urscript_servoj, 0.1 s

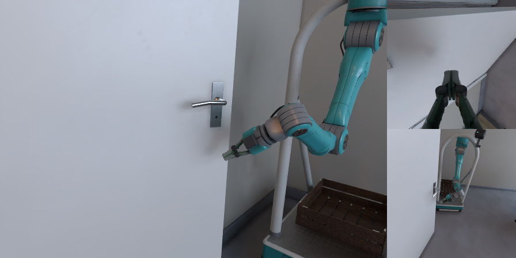R joints 3 26 88 -53 -99 -18, 927 -214 860, 7 -79 -61, 5 61 -79, 0. Camera 1647 216 1148, -76 -61 -24, -63 78 4
servoj([0.0496, 0.4553, 1.5403, -0.9167, -1.7203, -0.3093])
rq_move(255)

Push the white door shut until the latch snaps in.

servoj([0.0726, 0.4249, 1.5144, -1.0606, -1.6575, -0.3320])
